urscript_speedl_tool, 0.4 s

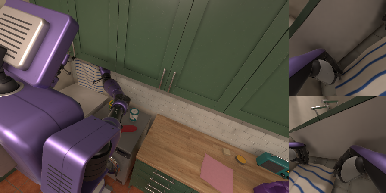R -436 613 1380, -47 21 86, -8 -98 20, 0, tips 26 68 217, 37 90 220, 7 85 218, -22 88 213, -49 92 191. L -735 614 1507, 27 16 95, -4 99 -15, 0, tips 25 -73 217, 38 -92 221, 7 -91 219, -22 -88 213, -48 -92 191. Camera 1105, 11 58 80, 98 -18 0

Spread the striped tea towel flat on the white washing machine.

speedl(in_tool([0.000, 0.000, 0.000, 0.00, 0.00, 0.00]), a=5) # right
rq_move(255) # right
set_thumb([0.000, 0.000, 0.000]) # right
set_index([0.000, 0.000, 0.000]) # right
set_middle([0.000, 0.000, 0.000]) # right
set_ring([0.000, 0.000, 0.000]) # right
set_little([0.000, 0.000, 0.000]) # right
speedl(in_tool([0.000, 0.000, 0.000, 0.00, 0.00, 0.00]), a=5) # left
rq_move(255) # left
set_thumb([0.000, 0.000, 0.000]) # left
set_index([0.000, 0.000, 0.000]) # left
set_middle([0.000, 0.000, 0.000]) # left
set_ring([0.000, 0.000, 0.000]) # left
set_little([0.000, 0.000, 0.000]) # left
